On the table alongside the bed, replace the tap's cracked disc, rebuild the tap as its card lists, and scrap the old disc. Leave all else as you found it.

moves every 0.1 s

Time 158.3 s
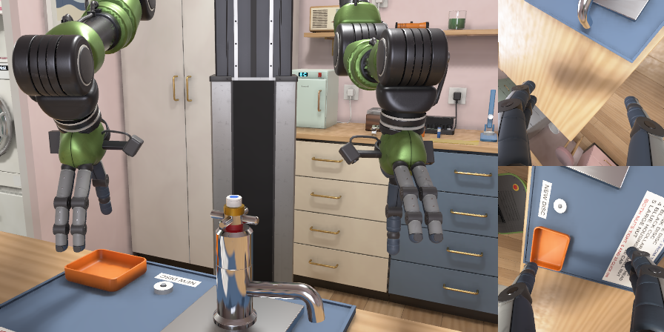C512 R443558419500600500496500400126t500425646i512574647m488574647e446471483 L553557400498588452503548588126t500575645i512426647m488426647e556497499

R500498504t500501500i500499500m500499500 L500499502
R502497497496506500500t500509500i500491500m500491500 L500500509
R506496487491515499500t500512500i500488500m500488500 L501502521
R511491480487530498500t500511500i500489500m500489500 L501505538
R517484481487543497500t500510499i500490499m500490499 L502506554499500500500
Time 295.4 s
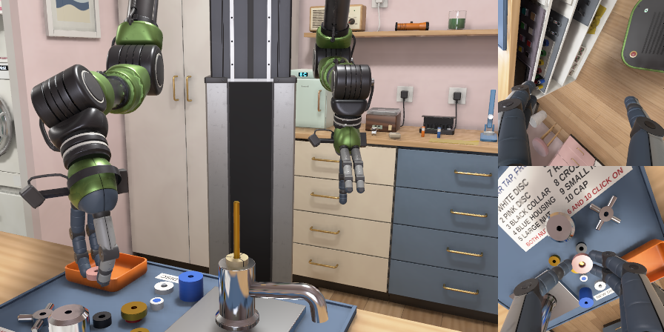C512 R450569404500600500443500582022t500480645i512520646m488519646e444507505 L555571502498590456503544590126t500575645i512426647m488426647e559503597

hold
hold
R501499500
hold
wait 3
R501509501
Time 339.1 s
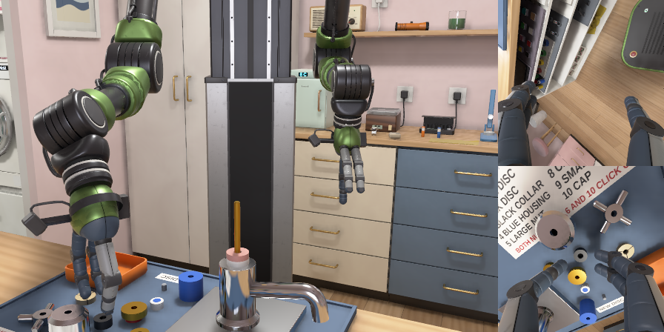C512 R450578403500600500443500582040t500471646i512528647m488527647e444506503 L555571502498590456503544590126t500575645i512426647m488426647e559503597

hold
R502509500t500502500i500498500m500498500
R503517499t500505499i500495499m500496499
R503522499t500501500i500498500m500498500
R501520499t500504499i500496499m500496499
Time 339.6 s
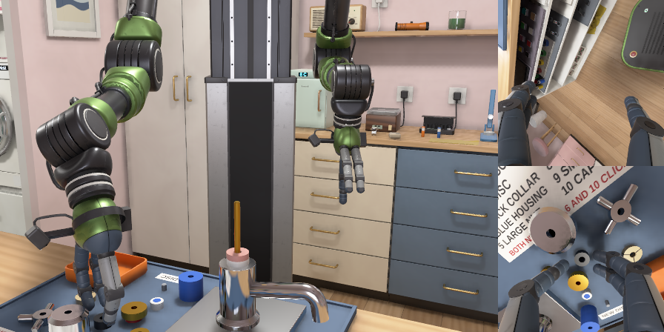C512 R451583403500600500443500582034t500474645i512525647m488525647e444505501 L555571502498590456503544590126t500575645i512426647m488426647e559503597

R500513500t500500501i500500501m500500501
Ri500500501m500501500
Ri500501500m500501500
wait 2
Rt500500499
R501500501
hold
R501500500
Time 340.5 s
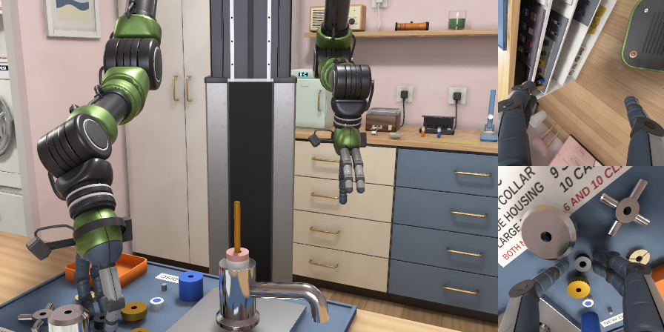C512 R451586403500600500443500582034t500474645i512525646m488525646e444504500 L555571502498590456503544590126t500575645i512426647m488426647e559503597

hold
hold
hold
Rt500504500i500495500m500495500
hold
hold
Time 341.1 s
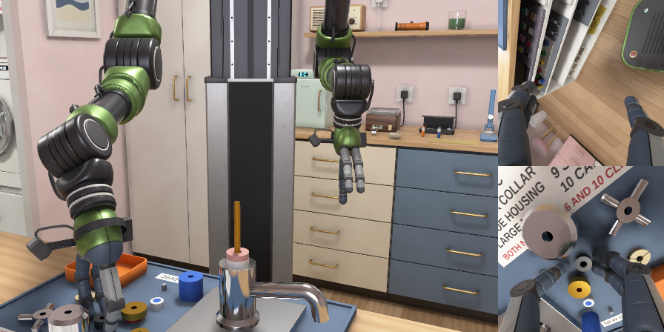C512 R451586403500600500443500582029t500477645i512524647m488522646e444504499 L555571502498590456503544590126t500575645i512426647m488426647e559503597

Rt500504500i500495500m500495500
Rt500504500i500495500m500495500
Ri500495500m500495500
Rt500504501i500494500m500495500
Rt500504501i500494500m500495500
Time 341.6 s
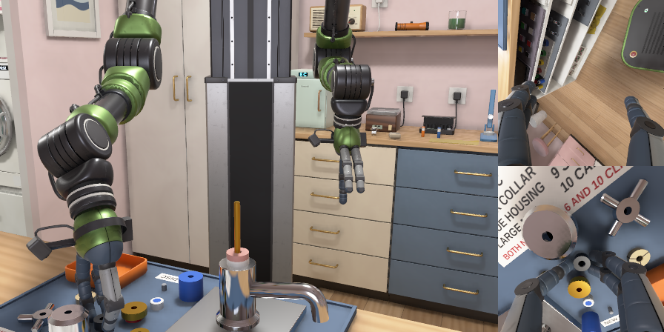C512 R451586403500600500443500582020t500481645i512520647m488516647e444504499 L555571502498590456503544590126t500575645i512426647m488426647e559503597

Rt500499500i500494500m500500499
Rt500501499i500499499m500498499
Rt500505498i500496498m500495498
Rt500510497i500495498m500493498
Rt500512496i500493498m500492498
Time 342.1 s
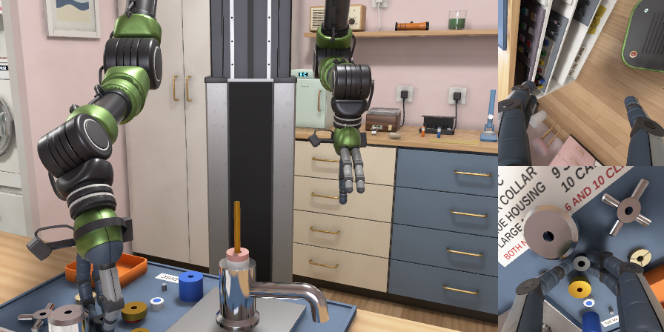C512 R451586402500600500443500582017t500482645i512516646m488515646e444504499 L555571502498590456503544590126t500575645i512426647m488426647e559503597

R500500502
Ri500492497m500492497
hold
R500493501
R501483501
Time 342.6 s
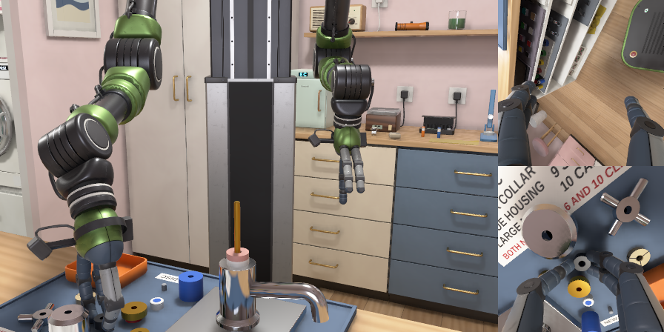C512 R451585403500600500443500582015t500483645i512516646m488515646e444504500 L555571502498590456503544590126t500575645i512426647m488426647e559503597

R508468500
R518454500
R529444500
R537439500
R543436500
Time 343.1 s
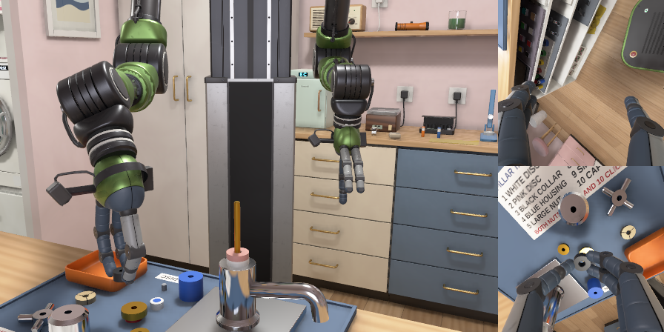C512 R461565402500600500443500582015t500483645i512516646m488515646e447506503 L555571502498590456503544590126t500575645i512426647m488426647e559503597

R545436500
R548438500
R552443499
R557453499
R561467499
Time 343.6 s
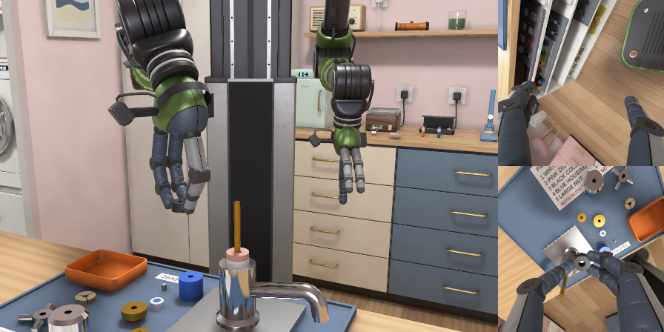C512 R480544402500600500443500582015t500483645i512516646m488515646e455504500 L555571502498590456503544590126t500575645i512426647m488426647e559503597

R557480500
R547491500
R531497501
R516499501
hold
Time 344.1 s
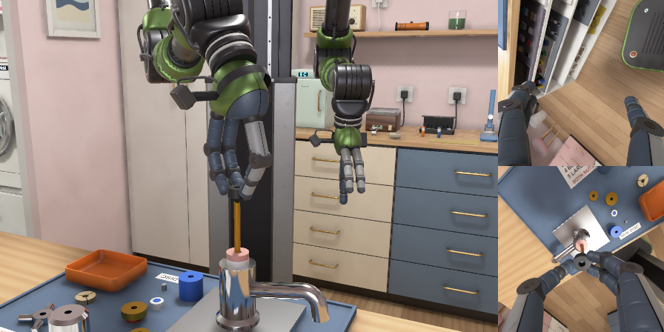C512 R498539401500600500443500582015t500483645i512516646m488515646e463500497 L555571502498590456503544590126t500575645i512426647m488426647e559503597

hold
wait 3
R500499501
R500502501
R500507501
R500514501
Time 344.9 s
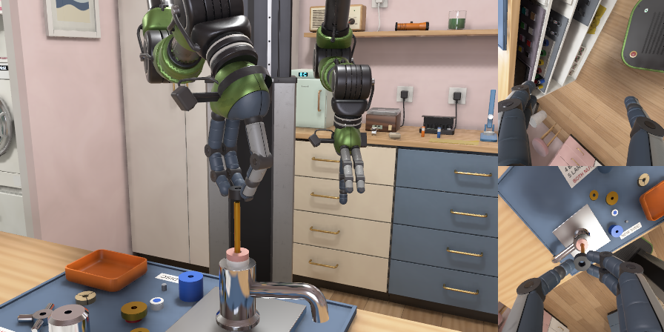C512 R498540401500600500443500582015t500483645i512516646m488515646e463500497 L555571502498590456503544590126t500575645i512426647m488426647e559503597

R500521501
R500529501
R499541502
R499546501
R499536499
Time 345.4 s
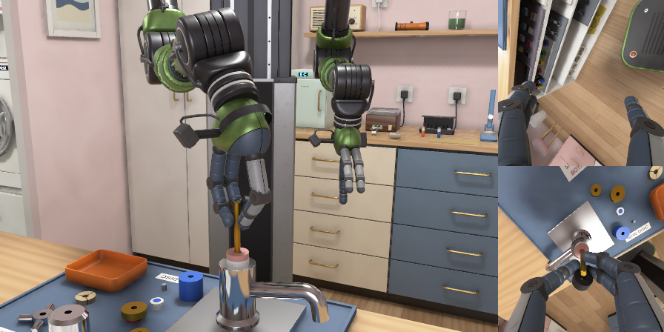C512 R498552401500600501443499582001t500492642i512510644m488509644e463501498 L555571503498590456503544590126t500575645i512426647m488426647e559503597

R500523501t500499501i500500501m500500501
Rt500496502i500502502m500502502
Rt500497502
Rt500499501i500500501m500500501
Rt500502499i500498499m500498499
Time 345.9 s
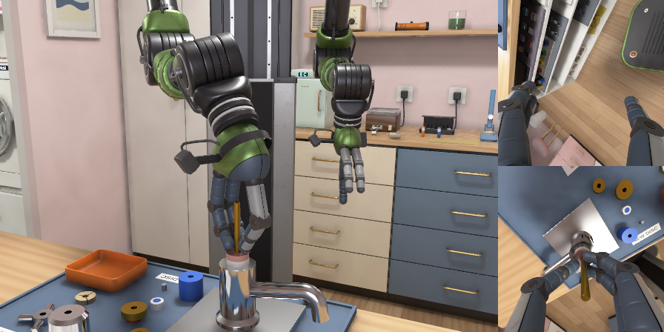C512 R498558402500600500443500582004t500489644i512511646m488510646e463501498 L555571503498590456503544590126t500575645i512426647m488426647e559503597

Rt500504499i500497499m500496499
Rt500505499i500496499m500496499
Rt500503499i500497499
Rt500499501i500499500m500501501
Rt500499501m500501501
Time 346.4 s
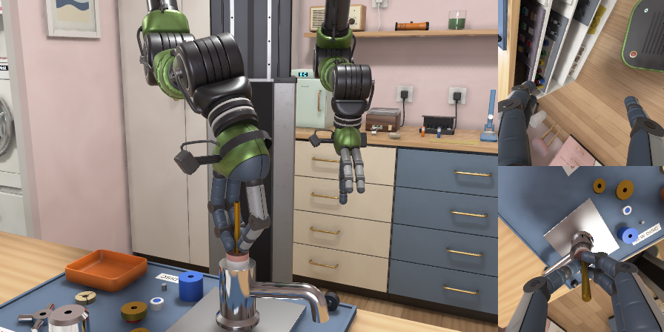C512 R498558401500600500443500582000t500493643i512509645m488506645e463501498 L555571502498590456503544590126t500575645i512426647m488426647e559503597

hold
Ri500499500
Rt500501500m500499500
hold
Ri500498500
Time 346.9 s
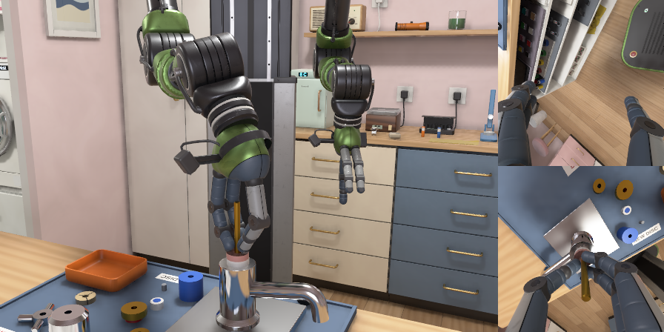C512 R498558401500600500443500582000t500492644i512509646m488506646e462501498 L555571502498590456503544590126t500575645i512426647m488426647e559503597

hold
Rt500501500
Rm500499500
hold
Rt500502500
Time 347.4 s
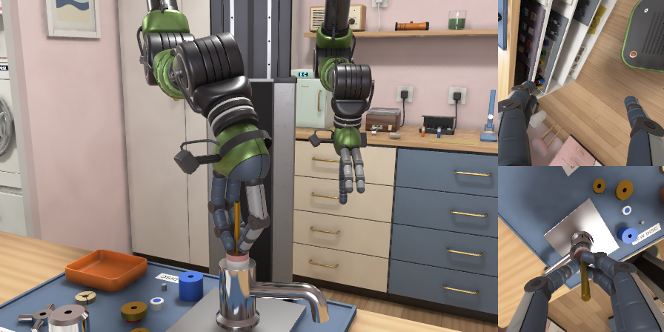C512 R498558401500600500443500582000t500492644i512509646m488505646e462501498 L555571502498590456503544590126t500575645i512426647m488426647e559503597

Ri500498499
Ri500497499m500499500
Rt500502499
hold
hold
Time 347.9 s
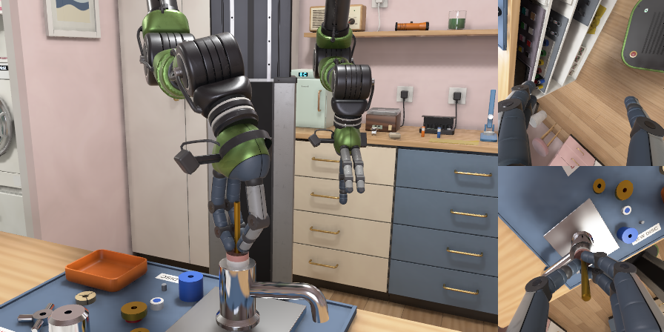C512 R498558401500600500443500582000t500493644i512509646m488505646e463501498 L555571502498590456503544590126t500575645i512426647m488426647e559503597

hold
hold
hold
R500500502500501500500
R500500502500502500500t500498500i500501500m500503500
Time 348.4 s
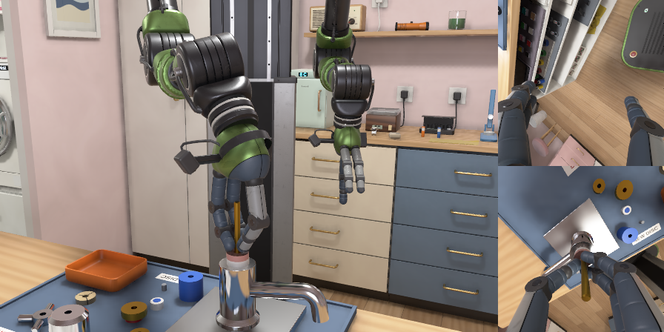C512 R498558401500600500443500582000t500493644i512508646m488505646e463501498 L555571502498590456503544590126t500575645i512426647m488426647e559503597

R500500501500503500500t500489501i500509501m500512501
R500497501500503500500t500482501i500516501m500520501
R499488501500503500500t500483501i500516501m500518501
R499475501i500512500
R499461501i500505500
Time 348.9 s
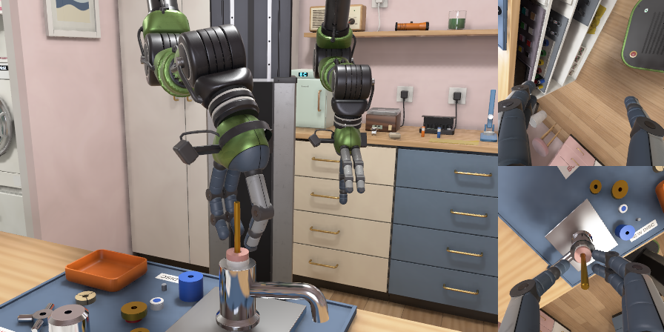C512 R498554401500600500447500585034t500474646i512525647m488524647e463501499 L555571502498590456503544590126t500575645i512426647m488426647e559503597

R500451502
R501446504m500501500
R505449509
R514472523500501500500
R524500537500502500500
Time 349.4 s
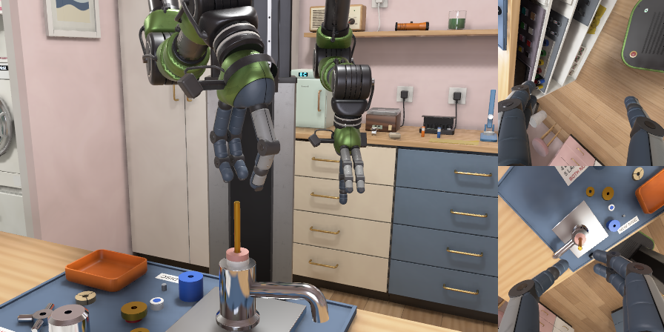C512 R501536405500600500447500585036t500473646i512526647m488526647e464501498 L555571502498590456503544590126t500575645i512426647m488426647e559503597

R526531543500503500500
R519534533
R509524518
hold
hold
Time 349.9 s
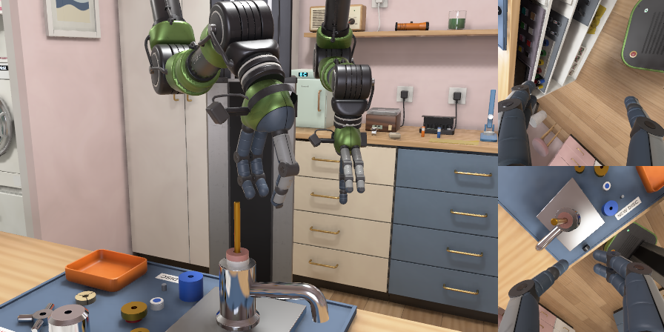C512 R507545415500600500449500586036t500473646i512526647m488526647e465507508 L555571502498590456503544590126t500575645i512426647m488426647e559503597

hold
hold
hold
hold
hold
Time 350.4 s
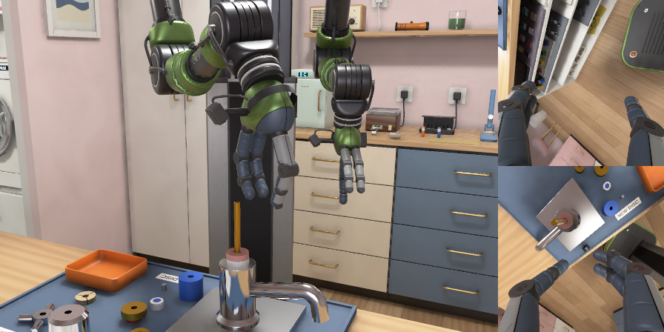C512 R507546415500600500449500586036t500473646i512526647m488526647e465507508 L555571502498590456503544590126t500575645i512426647m488426647e559503597

R498499502
hold
hold
hold
hold
R502502504499489501500t500505500i500495500m500495500
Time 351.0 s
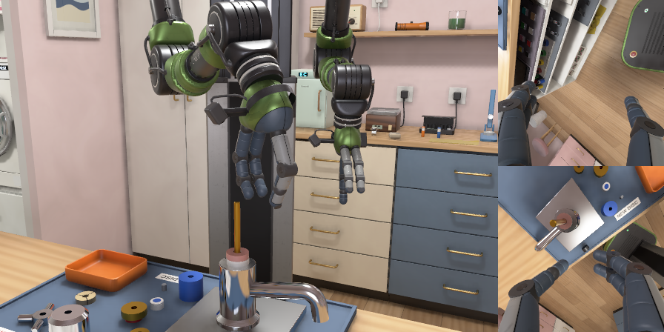C512 R507546415500600500449500586036t500473646i512526647m488526647e464507508 L555571502498590456503544590126t500575645i512426647m488426647e559503597

R505506507499477502500
R507511510498464503500t500505500i500494500m500495500
R509513512498456504500t500505500i500494500m500495500
R509515512497451504500t500503499i500498499m500498499
R509516512497448504500t500506498i500495498m500495498
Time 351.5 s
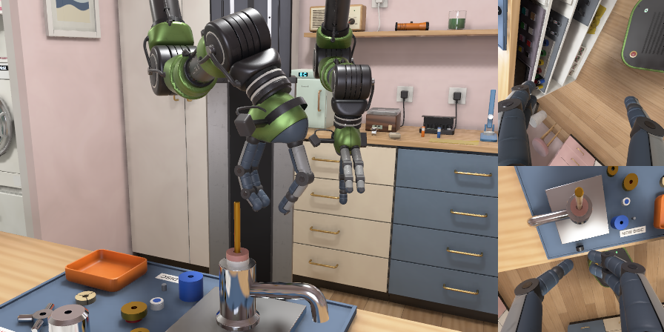C512 R510551419495600496412498547021t500480645i512518646m488519646e464507509 L555571502498590456503544590126t500575645i512426647m488426647e559503597

R508518511497447504500t500502500i500498500m500498500
R507521510497447505500t500504499i500496499m500497499
R505525508497448505500t500506498i500495499m500495499
R503528505497448505500t500500501i500500501m500500501
R502530503497448504500t500497501i500502501
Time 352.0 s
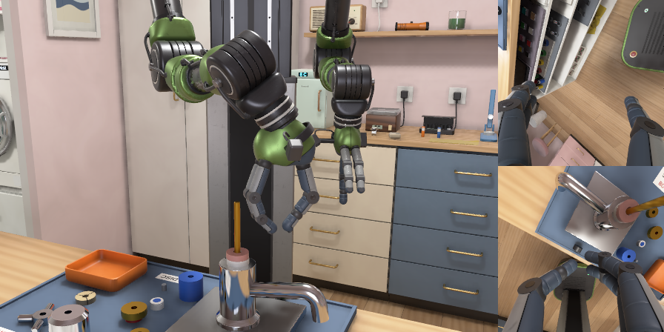C512 R512559422494599488402492481011t500486644i512514645m488515645e465505505 L555571502498590456503544590126t500575645i512426647m488426647e559503597

R501532502498447504500t500496502i500503501
R500532502498447504500
R500532502498449504500
R499527502498456504500
R499521502498465503500
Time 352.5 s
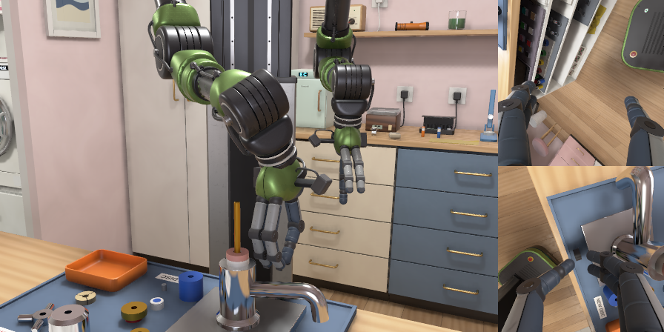C512 R513574422499598482445484418018t500482646i512517646m488517647e469498496 L555571502498590456503544590126t500575645i512426647m488426647e559503597

R499512501498478502500
R499506501499489501500
hold
hold
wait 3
R500499500
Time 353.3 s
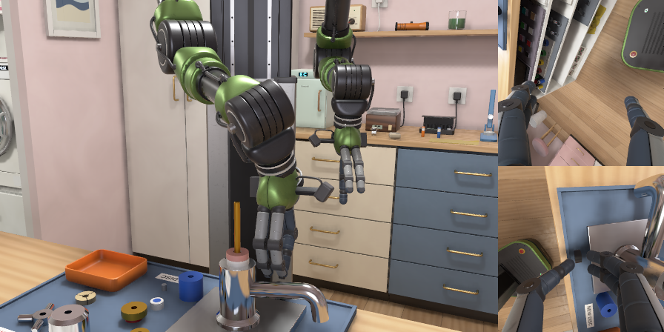C512 R513576422501598481457483411018t500482646i512517646m488517647e471496494 L555571502498590456503544590126t500575645i512426647m488426647e559503597

hold
hold
hold
R499506501
R499513501
R499517501
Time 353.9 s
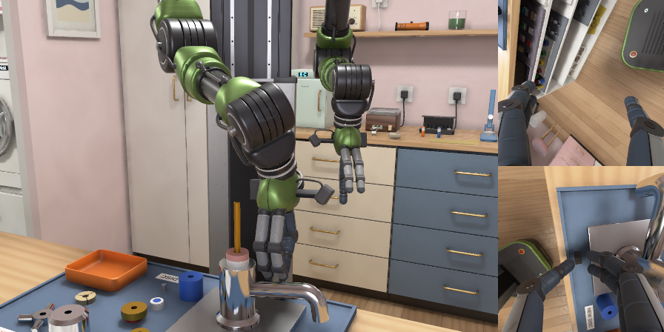C512 R513578422501598481457483411018t500482646i512517646m488517647e472495493 L555571502498590456503544590126t500575645i512426647m488426647e559503597

R499516501
R499513501
R499511501
hold
hold
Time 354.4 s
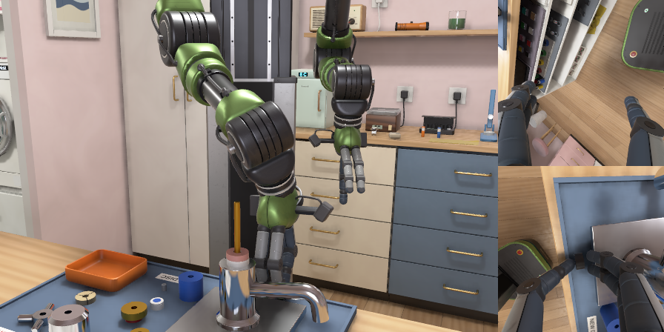C512 R513584422500598481457483411017t500482646i512517646m488517647e473492490 L555571502498590456503544590126t500575645i512426647m488426647e559503597

R500500501
hold
hold
hold
Rt500505500i500495500m500495500
hold
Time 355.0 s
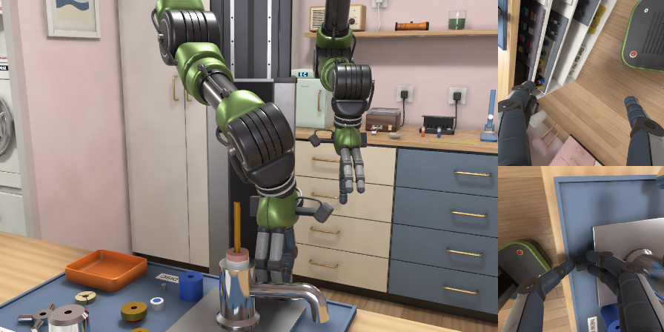C512 R513584422501598481457483411016t500483646i512516646m488516647e473491490 L555571502498590456503544590126t500575645i512426647m488426647e559503597

Rt500505500i500495500m500494500
Rt500505500i500495500m500494500
R499499501t500501499i500499499m500498499
Rt500505498i500497499m500496498
Rt500508496i500495498m500494497
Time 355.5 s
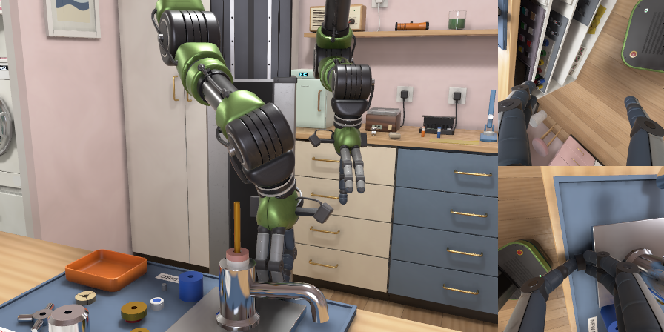C512 R513584422500598481457483411008t500487645i512512647m488512647e473492490 L555571502498590456503544590126t500575645i512426647m488426647e559503597

Rt500509496i500494498m500493497
hold
Ri500493497m500492497
hold
hold
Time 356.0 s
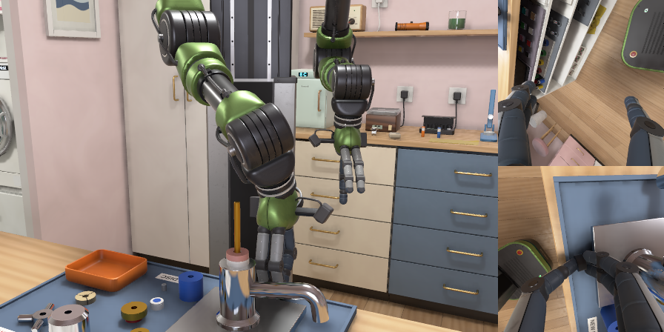C512 R513584422500598481457483411006t500488645i512511646m488512647e473492490 L555571502498590456503544590126t500575645i512426647m488426647e559503597

R499497501
R499495501
R499492501
R499490501
R499488501
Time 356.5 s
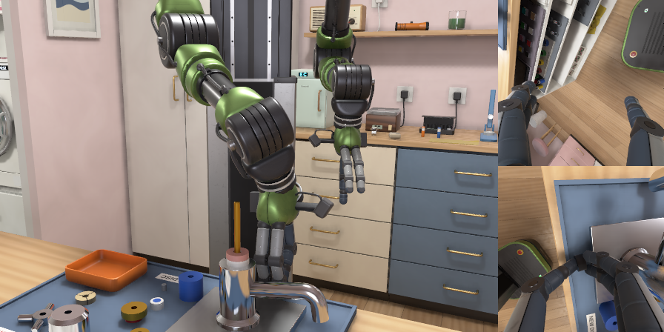C512 R513582422501598481457483411006t500488645i512511646m488512647e472493491 L555571502498590456503544590126t500575645i512426647m488426647e559503597

R499488501
R500491501
R500495501
hold
hold
R499487501
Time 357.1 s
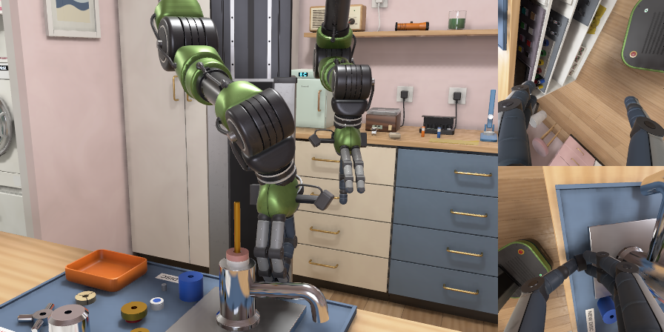C512 R513579422501598481457483411006t500488645i512511646m488512647e472494492 L555571502498590456503544590126t500575645i512426647m488426647e559503597

R497475500
R491460498
R485454497500502499500
R479458494501511497500
R475467493502522495500
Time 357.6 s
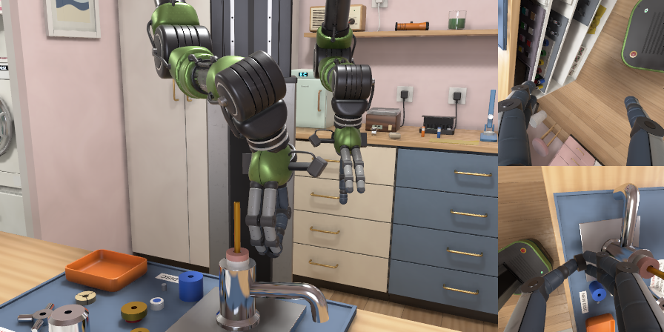C512 R509565421501598481454483413006t500488645i512511646m488512647e468498496 L555571502498590456503544590126t500575645i512426647m488426647e559503597

R470477491503533492500
R466483490503540491500
R460489488503544489500
R456493487503546489500
R453497486503546489500
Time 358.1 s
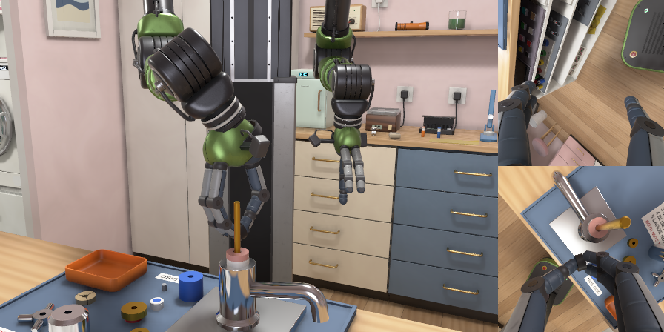C512 R495558416504599484414495449006t500488645i512511646m488512647e458504501 L555571502498590456503544590126t500575645i512426647m488426647e559503597

R453498486503546489500
R452499485503546489500
R452500485503546489500
R452501485503546489500
R454502486503546489500
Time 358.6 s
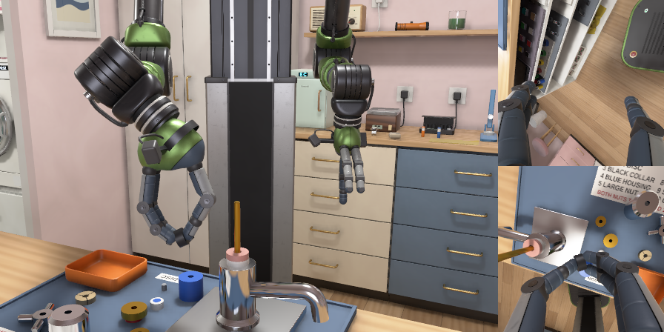C512 R475558410509598484402512514006t500488645i512511646m488512647e448508507 L555571502498590456503544590126t500575645i512426647m488426647e559503597

R457505488503546489500
R461508488503545489500
R466513490503545490500
R469519491502541491500t500507498i500494498m500491496
R472531492502529494500
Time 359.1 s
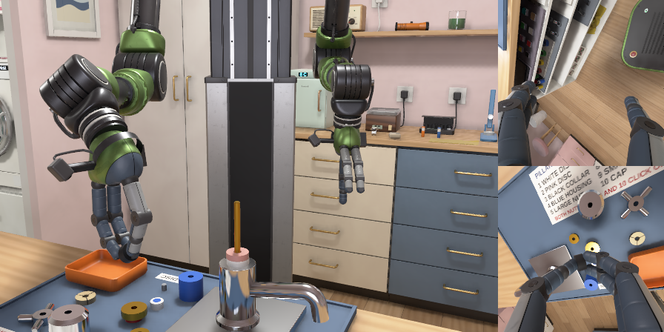C512 R460561405514597482429522566006t500488645i512511646m488512647e444511513 L555571502498590456503544590126t500575645i512426647m488426647e559503597

R474542493500516497500
R480548494
R488547497
R494538499
R498526501
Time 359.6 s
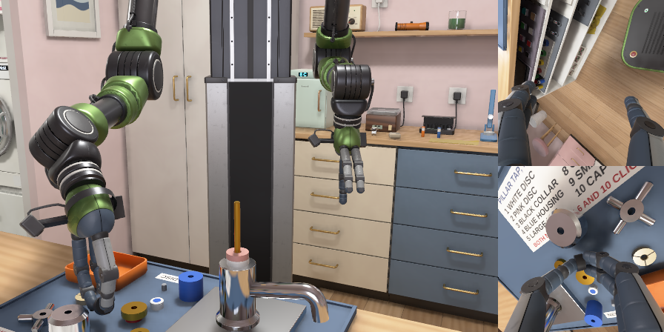C512 R451580402514597480444524579007t500487645i512511646m488511646e442510510 L555571502498590456503544590126t500575645i512426647m488426647e559503597

R500514501
hold
R501501501500500500500
hold
R500499501
hold
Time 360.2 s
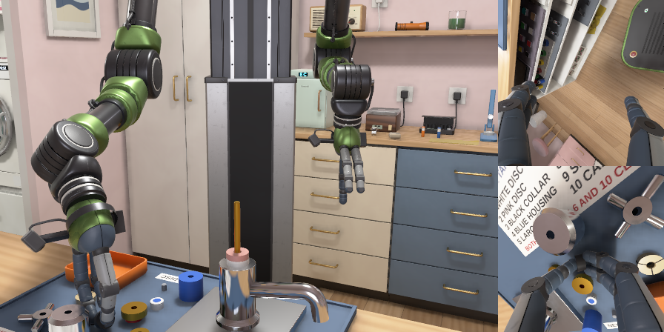C512 R451584402514597480444524579007t500487645i512511646m488511646e442509509 L555571502498590456503544590126t500575645i512426647m488426647e559503597

Rt500504499i500497499m500496499
Rt500501500i500499500m500499500
R500500501t500499500i500502500m500502500
Rt500497500i500503500m500503500
Rt500496500i500504500m500504500
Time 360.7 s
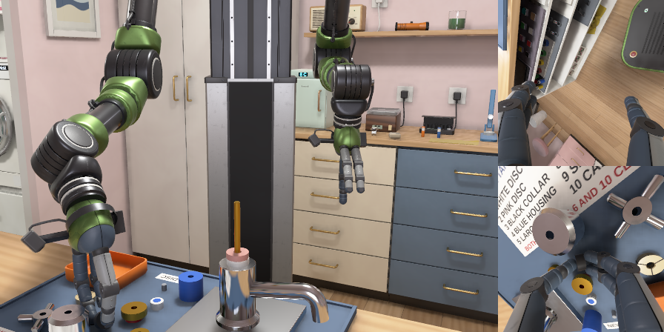C512 R451584402514597480444524579012t500485646i512513646m488514647e442509509 L555571502498590456503544590126t500575645i512426647m488426647e559503597

Rt500492500i500508500m500508500
Rt500489500i500512500m500511500
hold
Rm500506500
hold
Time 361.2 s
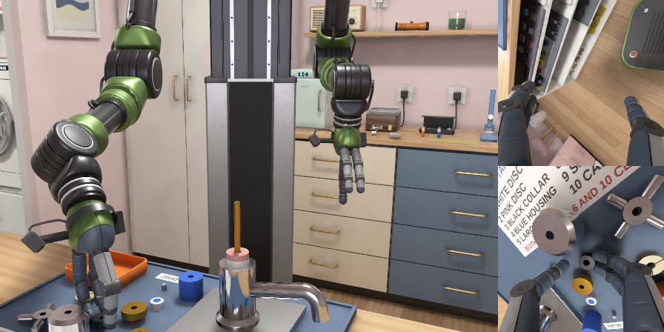C512 R451584402514597480444524579034t500474646i512525646m488525647e442509509 L555571502498590456503544590126t500575645i512426647m488426647e559503597

hold
hold
R500499502
R499499502
R498499503
R498499504
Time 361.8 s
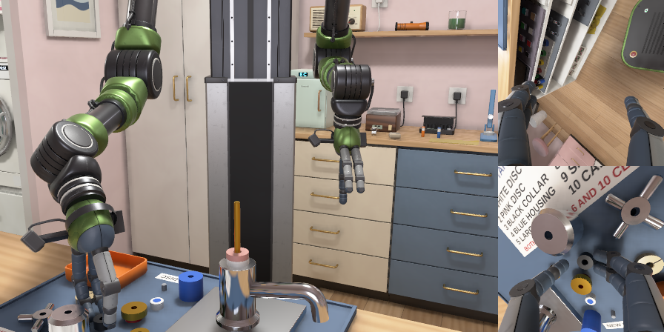C512 R451584402514597480444524579035t500473646i512526646m488526647e442509509 L555571502498590456503544590126t500575645i512426647m488426647e559503597

R497499505
R497499505
R497498505
R497498505
R497498505
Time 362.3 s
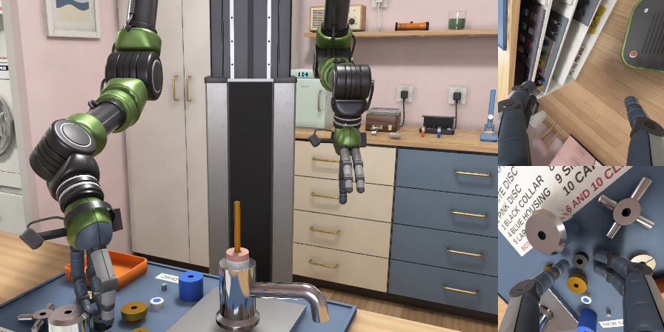C512 R450584404514597480444524579035t500473646i512526646m488526647e442510511 L555571502498590456503544590126t500575645i512426647m488426647e559503597

R497498504
R497499504
R498499503
R499499503
hold
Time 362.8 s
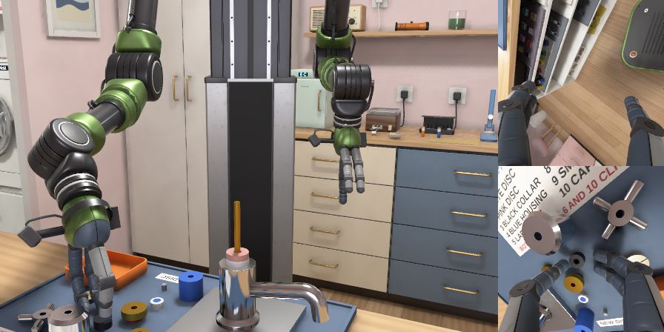C512 R449584405514597480444524579035t500473646i512526646m488526647e442511513 L555571502498590456503544590126t500575645i512426647m488426647e559503597

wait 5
R501499501
hold
hold
R504499496506500504500
R507499491511500508500
R508500489515500511500
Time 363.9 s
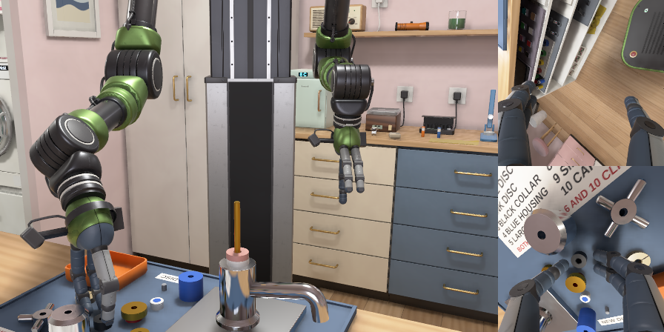C512 R450584404509599487443516581035t500473646i512526646m488526647e442509509 L555571503498590456503544590126t500575645i512426647m488426647e559503597

R507503491516500511500
R504505496512500508500
R502505499
R500504502502500502500
hold
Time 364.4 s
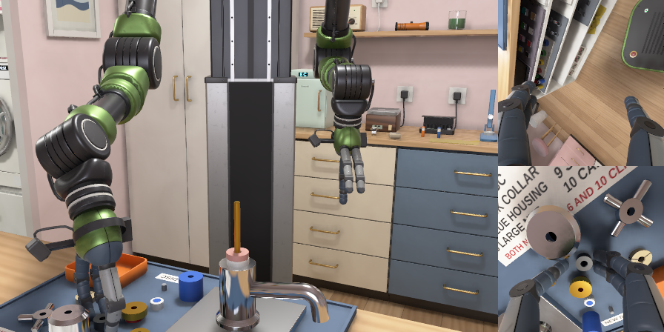C512 R451586402500600500442500582035t500473646i512526646m488526647e444503499 L555571502498590456503544590126t500575645i512426647m488426647e559503597

hold
R500500501
hold
Rt500500499
Rt500506500i500495500m500494500
Rt500505500
Rt500505500
